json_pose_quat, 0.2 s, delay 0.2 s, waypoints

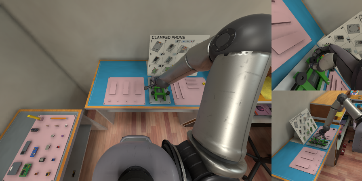R 488 -120 59, 0 0 -100, 100 7 0, 23, tips 12 20 105, 20 55 105, 5 57 105, -8 36 47. Base. Head 0 59. Camera 118 -1 603, 52 0 -86, 0 -100 0
{"arm": {"position": [0.488, -0.120, 0.059], "rotation": [0.001, -0.681, -0.732, 0.001], "gripper": 0.023, "thumb": [0.012, 0.020, 0.105], "index": [0.020, 0.055, 0.105], "middle": [0.005, 0.057, 0.105], "ring": [-0.008, 0.036, 0.047]}, "base": [0.000, 0.000, 0.000], "head": [0.002, 1.029]}

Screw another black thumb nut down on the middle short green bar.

{"arm": {"position": [0.487, -0.119, 0.059], "rotation": [0.001, -0.410, -0.912, 0.001], "gripper": 0.030, "thumb": [0.012, 0.016, 0.104], "index": [0.020, 0.060, 0.105], "middle": [0.005, 0.061, 0.105], "ring": [-0.008, 0.035, 0.050]}, "base": [0.001, -0.001, 0.000], "head": [-0.009, 1.027]}
